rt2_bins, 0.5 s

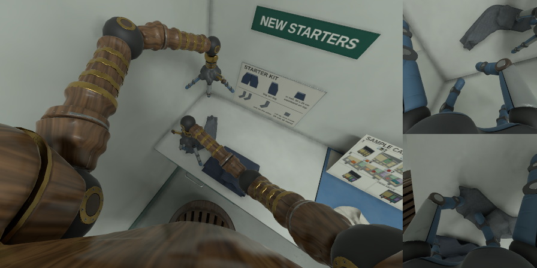R 542 164 824, 0 0 -100, 60 -80 0, 43, tips 0 -31 178, 146 0 158, 0 31 179, -146 0 157. L 836 90 1074, 0 0 -100, -100 -6 0, 46, tips 0 32 179, 146 0 157, 0 -33 179, -146 0 158. Base. Head 10 58. Camera 107 14 1735, 52 9 -85, 18 -98 0

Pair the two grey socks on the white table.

0 128 128 126 127 128 128 199 128 128 128 128 128 128 128 128 128 128 128 128 128 128 128 128 128 128 195 128 128 128 128 128 128 128 128 128 128 128 128 128 128 128 128 128
